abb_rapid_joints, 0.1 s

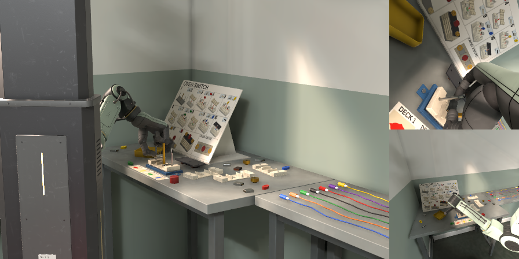R joints 8 4 113 -44 -99 23, 473 -208 45, -34 -27 -90, 59 -81 3, 11, tips 22 35 129, 23 76 131, 8 53 76, -14 52 67. Torso joints 622. Base. Camera -1642 -491 545, 98 7 -19, 7 -100 0
MoveAbsJ [8.3,4.1,113.3,-44.0,-99.1,22.8], vmax, fine, tool0;
g_MoveTo 11.0;
Set_thumb [22.1,34.6,128.8];
Set_index [23.4,76.0,131.4];
Set_middle [8.0,53.5,75.8];
Set_ring [-14.3,52.0,67.4];
Set_torso [622.5];
Set_base [0.0,0.0,0.0];

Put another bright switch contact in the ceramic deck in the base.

MoveAbsJ [8.3,3.9,112.6,-43.9,-98.4,23.4], vmax, fine, tool0;
g_MoveTo 0.0;
Set_thumb [22.2,38.3,126.8];
Set_index [24.4,69.9,129.0];
Set_middle [8.0,53.5,75.7];
Set_ring [-14.3,52.1,67.5];
